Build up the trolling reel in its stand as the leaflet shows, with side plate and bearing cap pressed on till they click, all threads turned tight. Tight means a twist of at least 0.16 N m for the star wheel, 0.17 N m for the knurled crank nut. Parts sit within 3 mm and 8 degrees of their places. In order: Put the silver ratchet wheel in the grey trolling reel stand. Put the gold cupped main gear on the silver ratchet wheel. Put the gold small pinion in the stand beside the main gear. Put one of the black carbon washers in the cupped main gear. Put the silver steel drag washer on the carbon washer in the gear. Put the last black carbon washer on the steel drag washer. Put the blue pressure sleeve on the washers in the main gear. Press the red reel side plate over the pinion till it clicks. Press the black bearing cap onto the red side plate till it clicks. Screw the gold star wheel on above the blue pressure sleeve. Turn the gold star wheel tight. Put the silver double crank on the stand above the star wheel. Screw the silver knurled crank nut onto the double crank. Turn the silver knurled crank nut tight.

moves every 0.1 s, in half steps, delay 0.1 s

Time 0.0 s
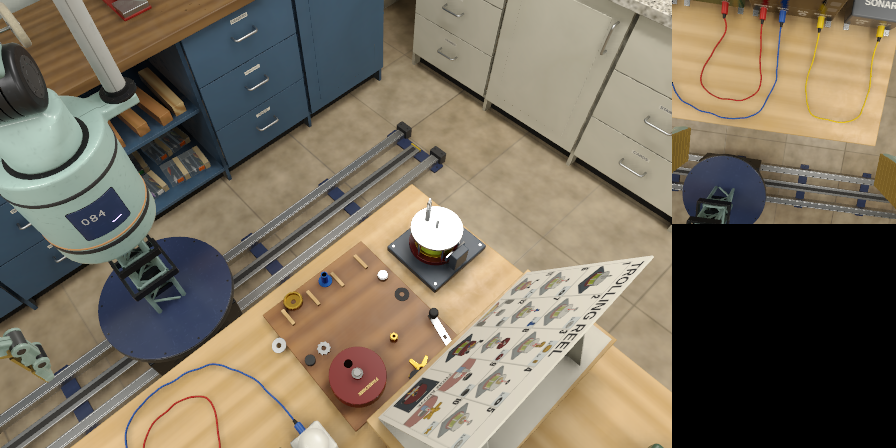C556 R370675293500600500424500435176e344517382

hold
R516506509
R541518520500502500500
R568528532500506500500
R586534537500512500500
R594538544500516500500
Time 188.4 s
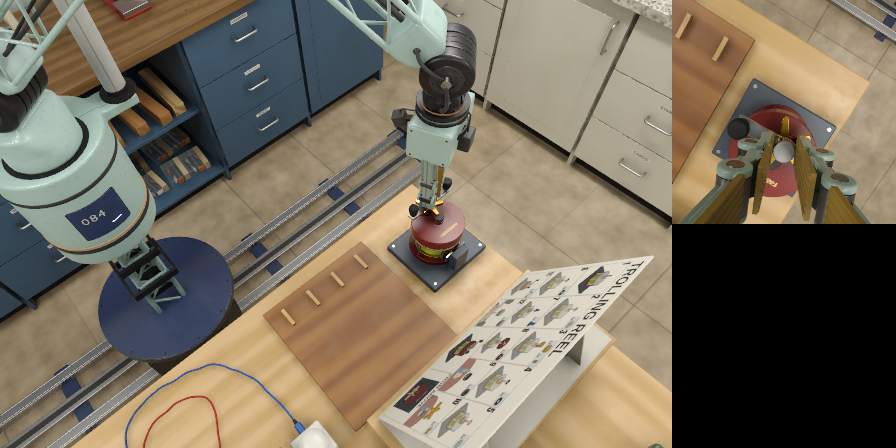C556 R539717412501600500545500589022e447560428

hold
hold
R500500500500510500500
R500500500500536500500
R502500500500560500500
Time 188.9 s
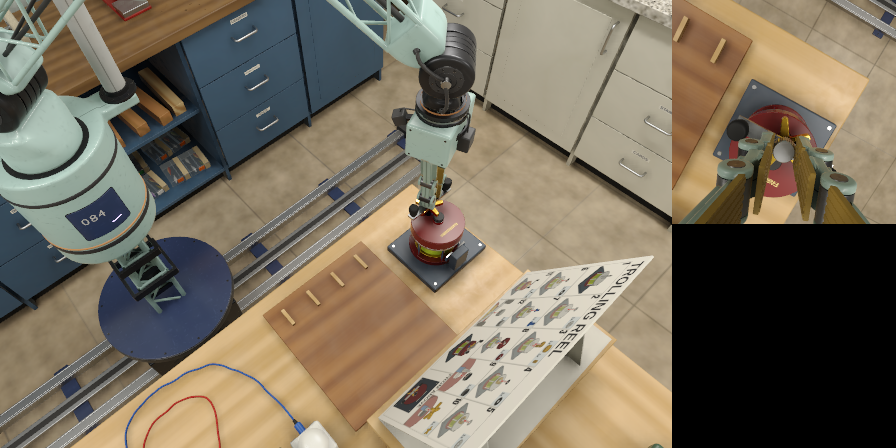C556 R539717412501600500551500586022e447560428

R502500500500572500500
R500500500500578500500
R500500500500580500500
R500500500500578500500
R500500500500578500500
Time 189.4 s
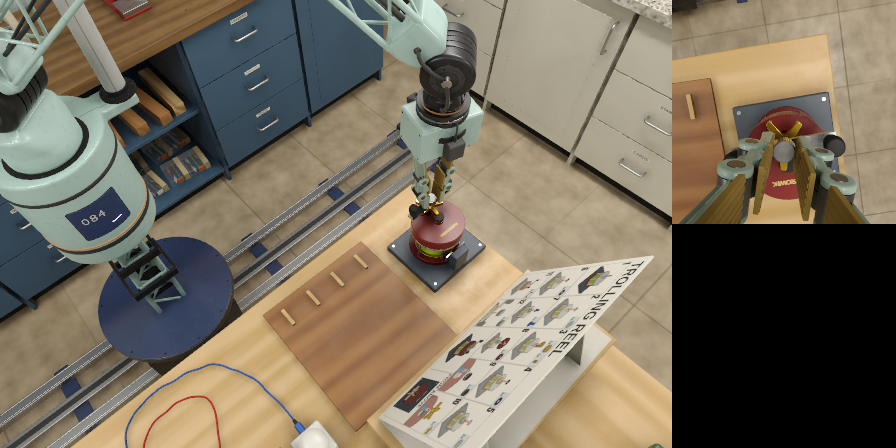C556 R539717412500600499597500525022e447560428

R500500500500578500500
R500500500500580500500
R500500500500578500500
R500500500500580500500
R500500500500582500500
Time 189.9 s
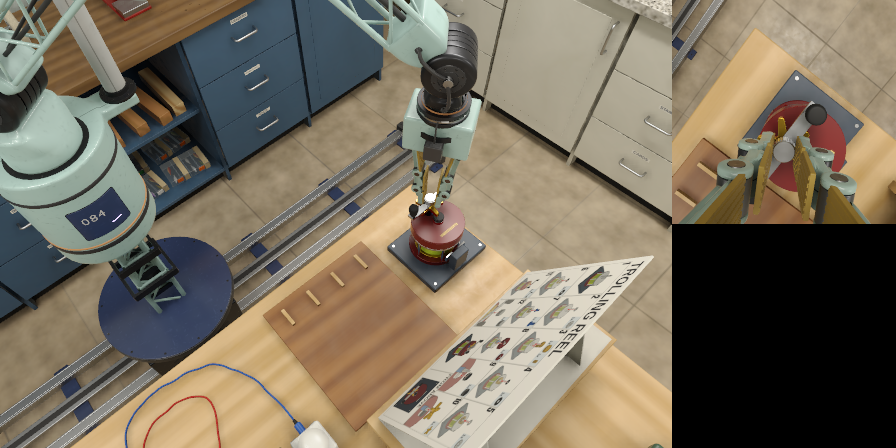C556 R539717412500600499592500460022e447560428

R500500500500582500500
R500500500500582500500
R500500500500582500500
R500500500500582498500
R500500500500584498500
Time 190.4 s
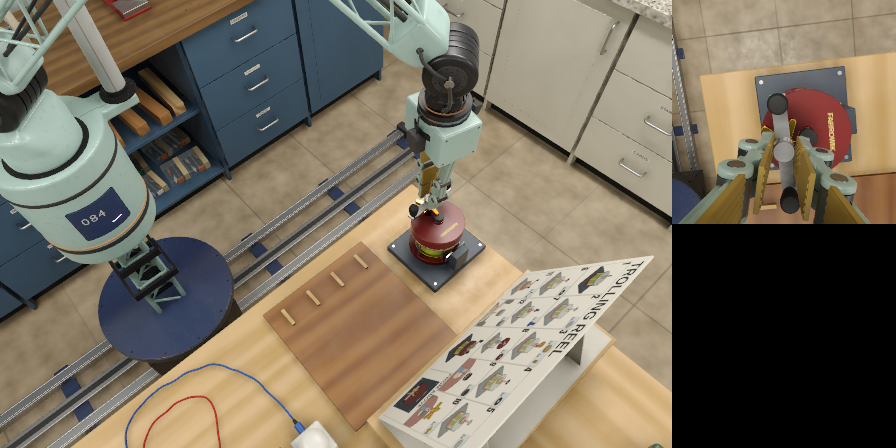C556 R539717412499600500536500407022e448560428

R500500500500584500500
R500500500500582502500
R500500500500582500500
R500500500500584498500
R500500500500584500500
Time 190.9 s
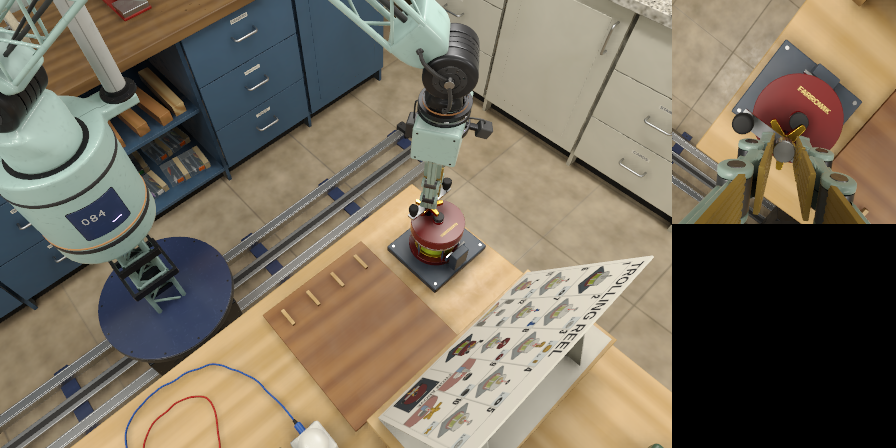C556 R539717412500600500460500408022e448560428

R500500500502582500500
R500500500502582500500
R500500502500582500500
R500500502500584500500
R500500500500584500500
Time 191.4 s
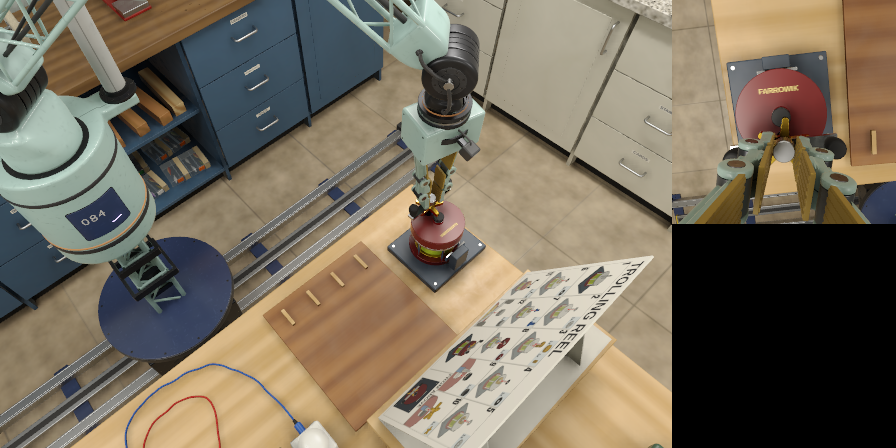C556 R539717412499600500407500464022e448560428

R500500500500582500500
R500500500500582500500
R500500502500582500500
R500500502500582500500
R500500502500584500500
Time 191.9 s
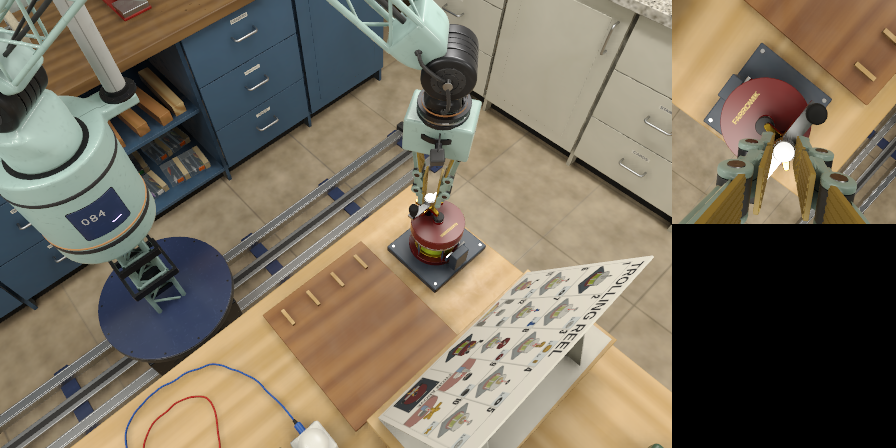C556 R539717412500600501408500540022e447560428

R500500500500584500500
R500500500500582500500
R500500502500580500500
R500500502500578500500
R500500502500568500500
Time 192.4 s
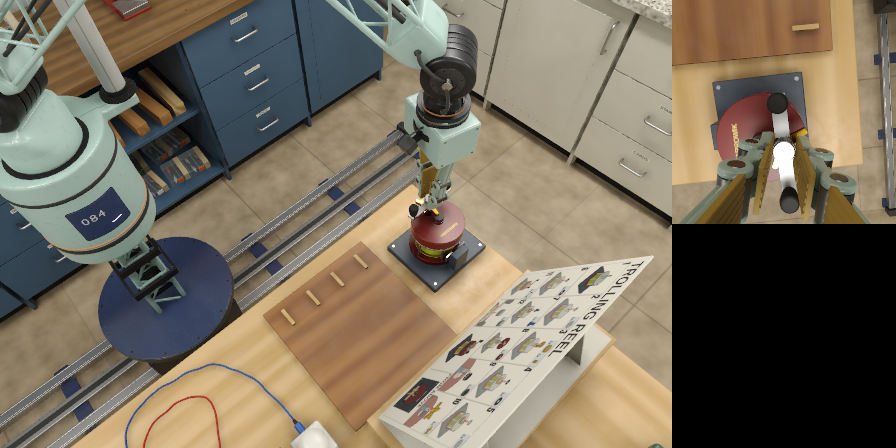C556 R539717412500600500463500593022e447560428

R500500500500552500500
R500500500500530500500
hold
R502500502500502500500
hold
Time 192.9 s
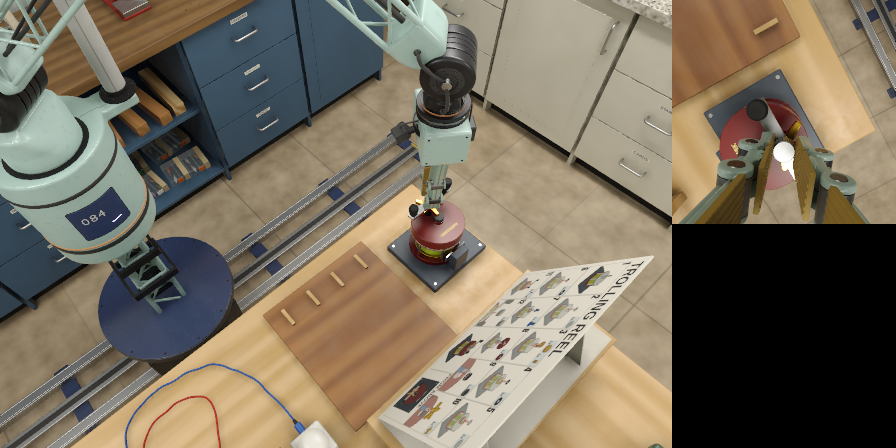C556 R539717412500600500495500600022e447560428

hold
R500500500500500500510
R500500500500500500507
hold
hold
R500500500500498500500
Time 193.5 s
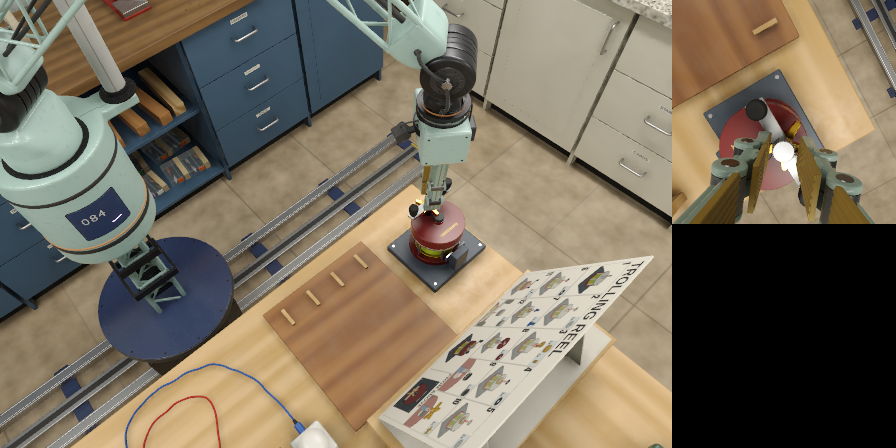C556 R539717412500600500495500600029e447560428

R500500500500478500500
R500500500500450500500
R500500500500430500500
R500500500500424500500
R500500500500420500500
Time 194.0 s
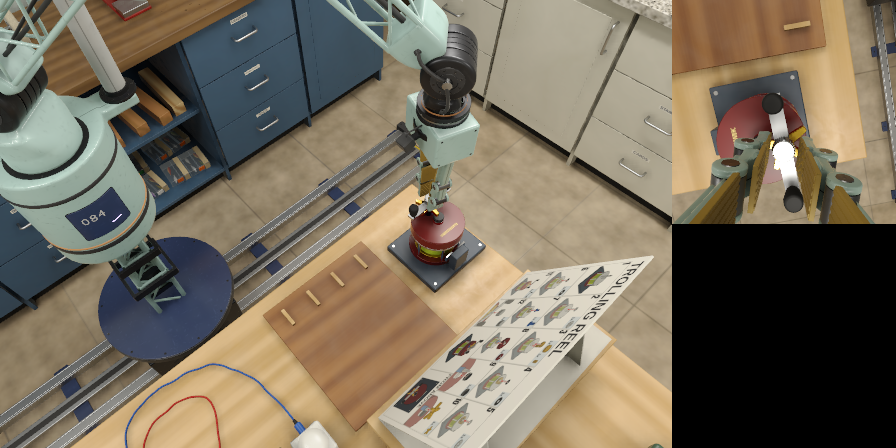C556 R539717412500600500451500587029e447560428

R500500500500418500500
R500500500500418500500
R500500500500418500500
R500500500500418500500
R500500500500418500500
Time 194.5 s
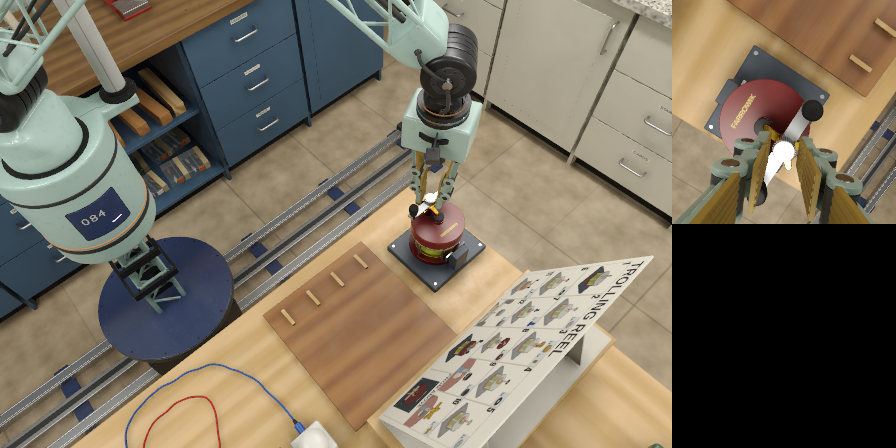C556 R539717412500600500406500535029e447560428

R500500500500418500500
R500500500500418500500
R500500500500418500500
R500500500500416500500
R500500500500418500500
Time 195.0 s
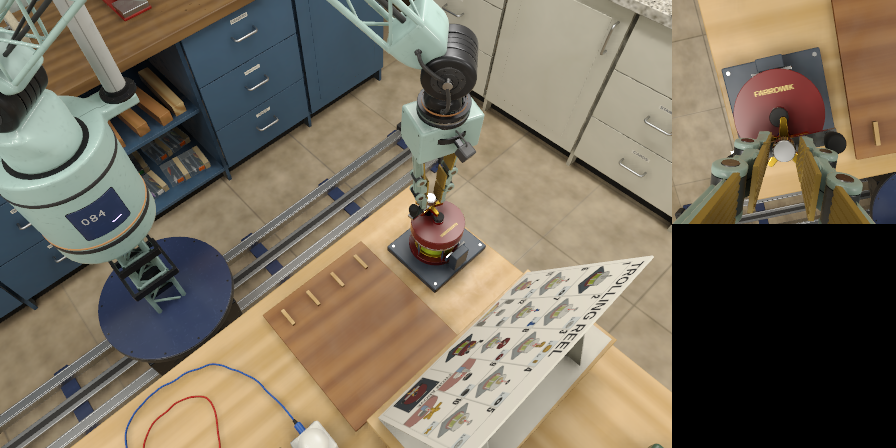C556 R539717412500600500409500458029e447560428

R500500500500418500500
R500500500500418500500
R500500500500418500500
R500500500500418500500
R500500500498418500500
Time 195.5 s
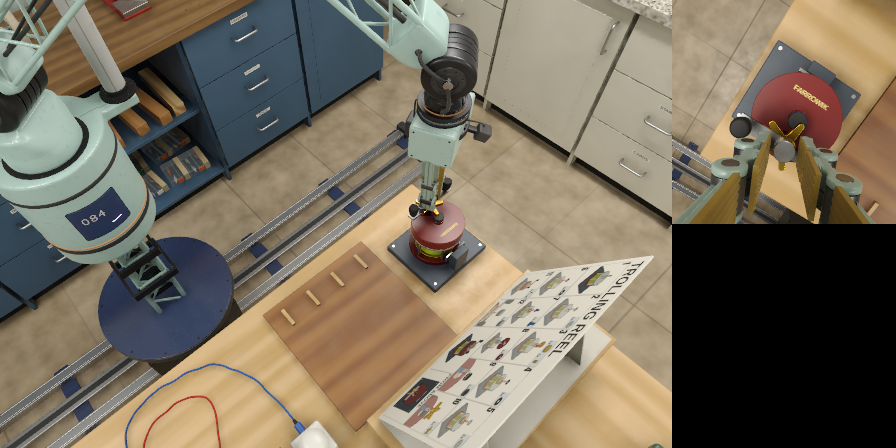C556 R539717412500600500465500406029e447560428

R500500500498416500500
R500500500500418500500
R500500500500418500500
R500500500500418500500
R500500500500416500500
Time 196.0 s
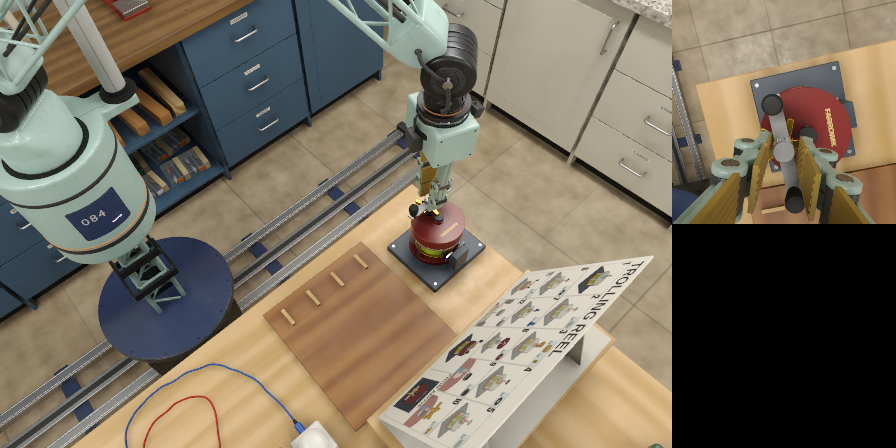C556 R539718412500600500542500409029e447560428

R500500500500418500500
R500500500500428500500
R500498500500446500471
R500500500500468500500
R500500500500488500500
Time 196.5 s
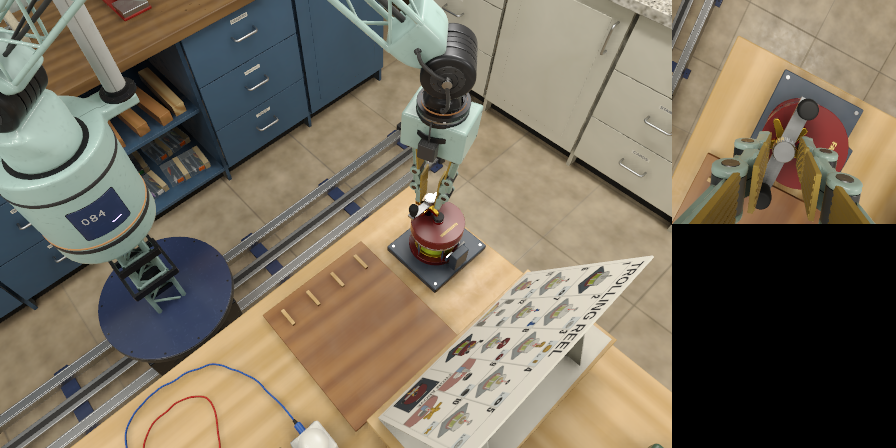C556 R539717412500600500588500452029e447560428

hold
hold
hold
hold
R500500500500518500500
R500500500500548500500
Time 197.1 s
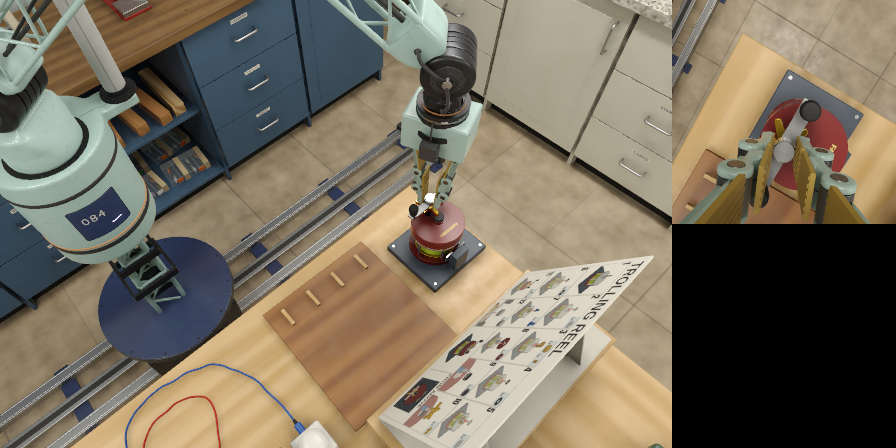C556 R539717412500600500589500454022e447560428

R500500500500568500500
R500500500500578500500
R500500500500582500500
R500500500500582500500
R500500500500582500500
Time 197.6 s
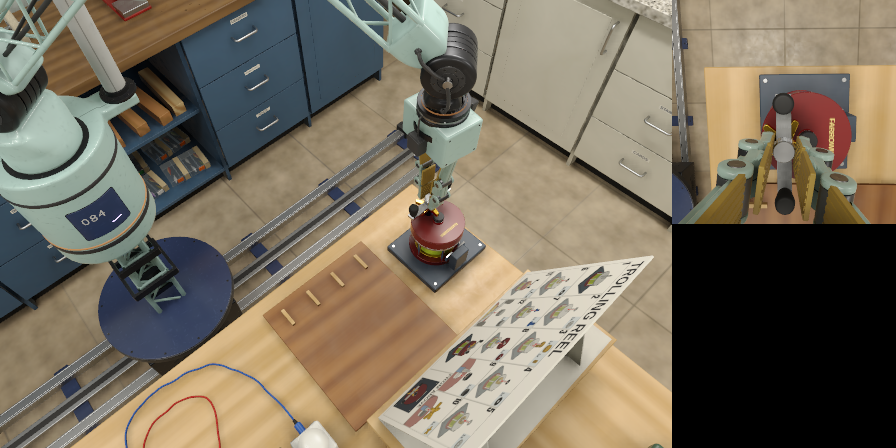C556 R539717412500600500546500411022e447560428

R500500500500584500500
R500500500500582500500
R500500500500582500500
R500500500500584500500
R500500500500584500500
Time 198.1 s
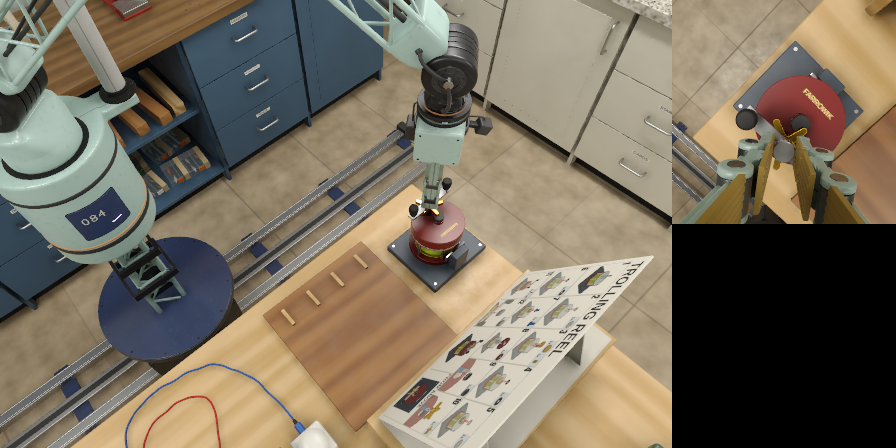C556 R539718412500600500463500407022e448560428

R500500500500582500500
R500500502500582500500
R500500502500584500500
R500500502500582500500
R500500500500582500500
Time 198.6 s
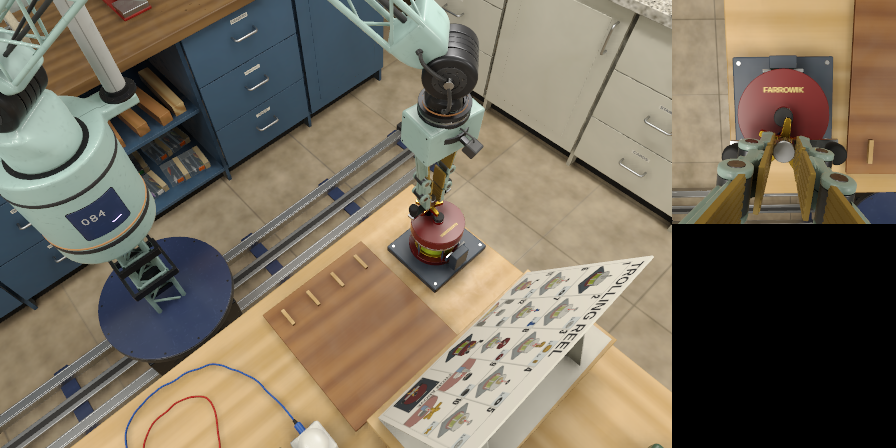C556 R539718412499600500408499461022e448560428

R500500500500584500500
R500500500500586500500
R500500500500584498500
R500500500500574498500
R500500500500558500500
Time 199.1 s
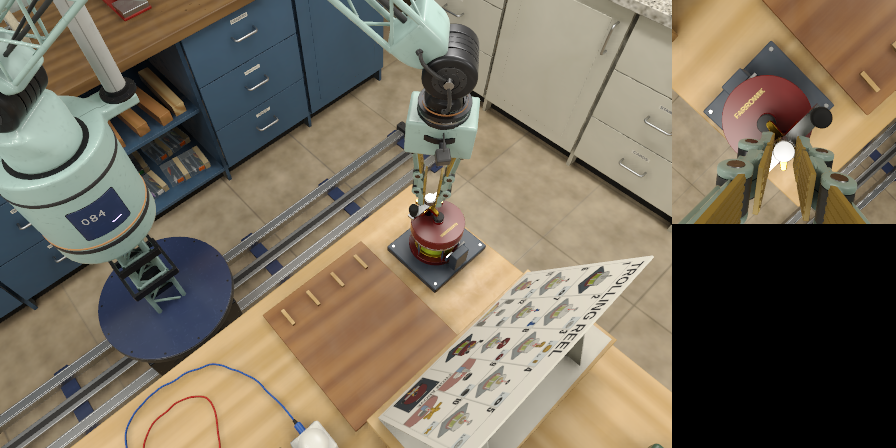C556 R539718412500600500404500529022e448560428

R500500500502534502500
R500500500500514500500
hold
hold
R500500500500500500510
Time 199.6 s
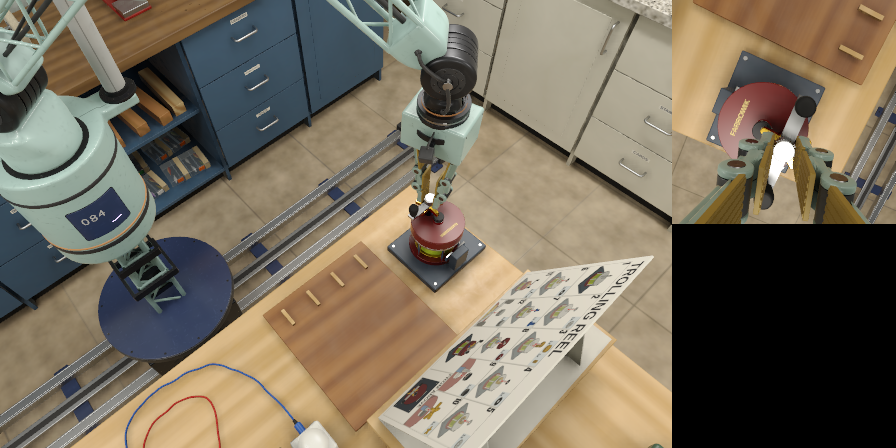C556 R539718412500600500417500555021e447560428

R500500500500500500508
hold
hold
hold
hold
R500474500
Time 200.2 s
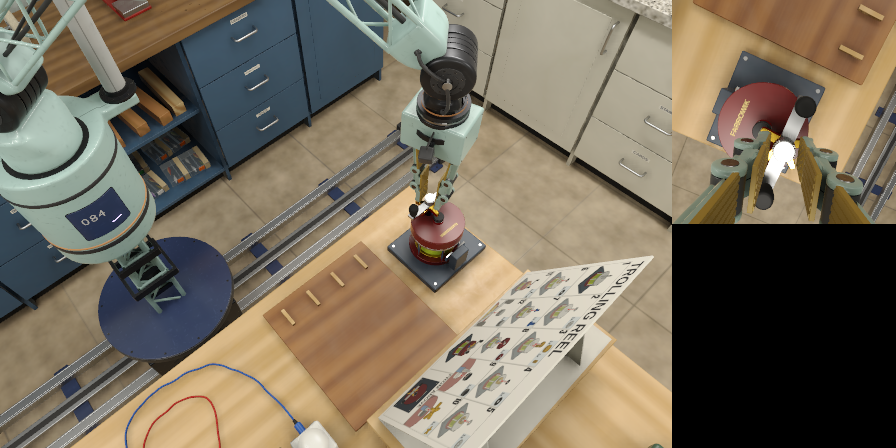C556 R539718412500600500417500555030e447560428

R498444502
R484420505
R470418506500500500530
R451422509
R441428513
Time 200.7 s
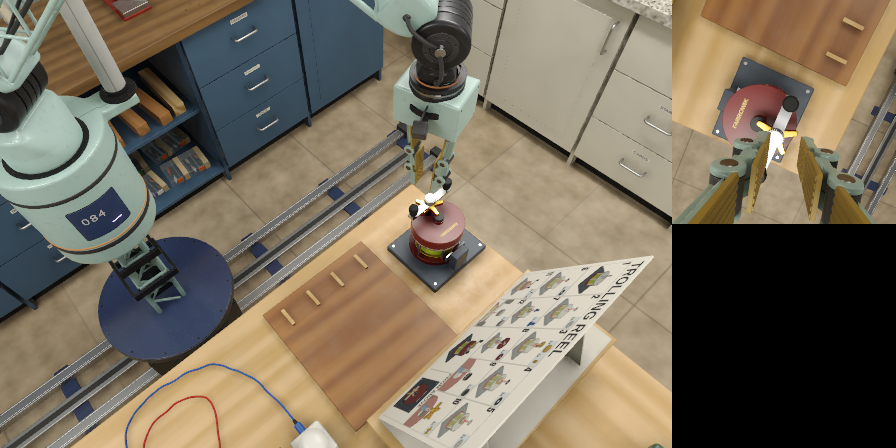C556 R534701413501600500417501555036e439551429

R445442513
R455454511
R470470506
R482484503
R492494502
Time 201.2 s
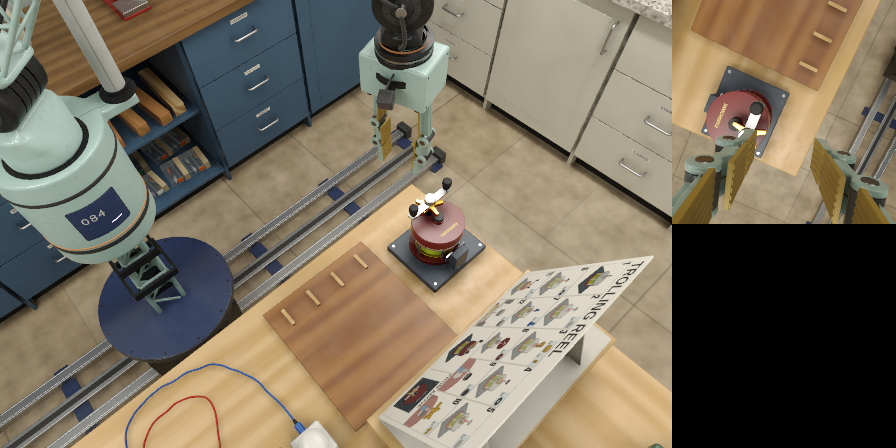C556 R522688415502600500417501555060e424537432

hold
hold
hold
hold
hold
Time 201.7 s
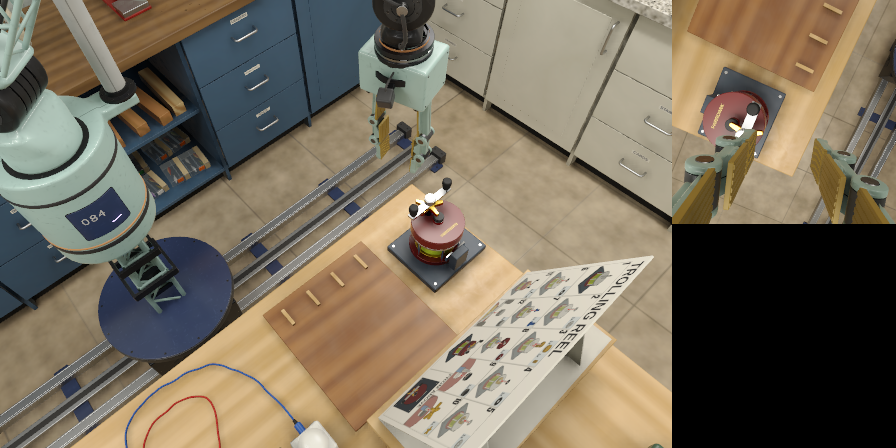C556 R522688415500600500417500555060e425537432

hold
hold
hold
hold
hold
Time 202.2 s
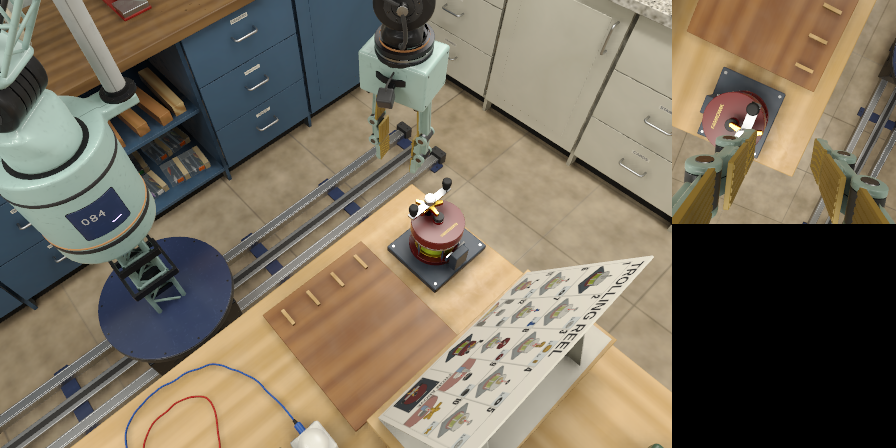C556 R522688415500600500417500555060e425537432

hold
hold
hold
hold
hold
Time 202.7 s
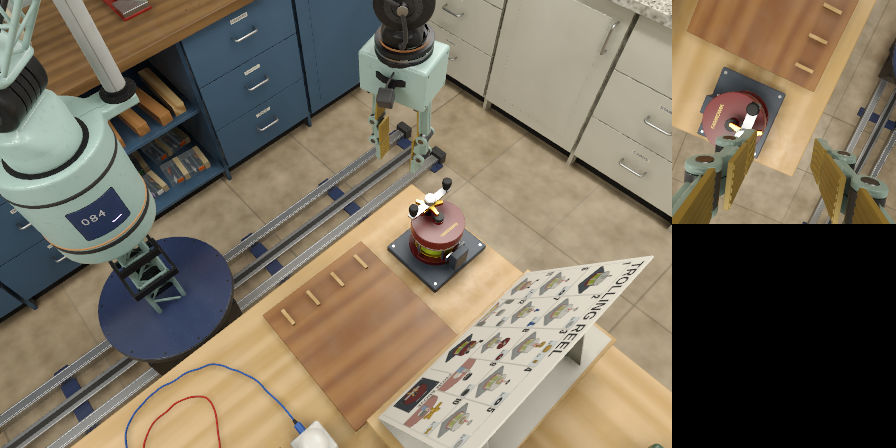C556 R522688415500600500417500555060e425537432

done
